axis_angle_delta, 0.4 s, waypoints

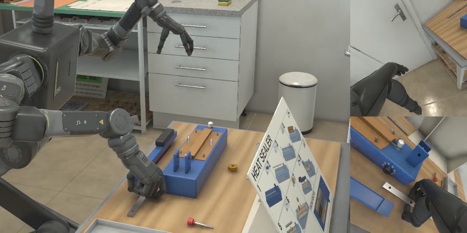R 438 -322 11, -16 1 -99, 98 -14 -16, 10, tips 18 29 106, 18 62 107, 6 45 63, -10 43 56, -22 42 51. L 385 427 195, 0 0 -100, -100 0 0, 96, tips 15 12 123, 21 -106 124, 4 -106 125, -13 -107 122, -28 -104 102. Base. Camera 736 -1506 753, -16 91 -39, 98 17 -1

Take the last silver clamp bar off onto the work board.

right position: 0.1 -0.1 0.5; rotation: -0.11 0.94 -0.32 0.1; gripper: 1.7; thumb: 0.0 -0.4 0.0; index: -0.2 1.0 0.0; middle: 0.0 -0.1 1.0; ring: 0.0 -0.4 0.6; little: 0.1 -0.2 0.7
left position: 0.0 0.0 0.0; rotation: -0.60 0.80 0.01 0.1
base: 0.0 0.0 0.0
